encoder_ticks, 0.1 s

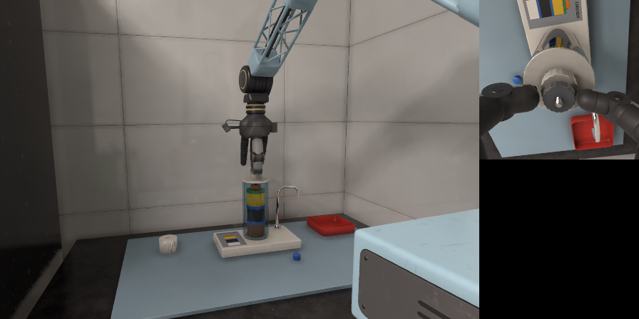R joints -4 44 -3 80 3 55 18, 844 27 248, 0 0 -100, 95 -31 0, 36, tips 0 -31 158, 30 124 157, 0 28 160, -30 125 157. Torso joints 605. Camera -33 414 415, 93 -35 -13, -36 -93 -1
2004,2553,2013,2961,2082,2678,2254,36,0,-31,158,30,124,157,0,28,160,-30,125,157,605

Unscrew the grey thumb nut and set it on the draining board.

1959,2557,1942,2960,2135,2682,2499,36,0,-31,157,30,124,157,0,28,160,-30,125,157,605
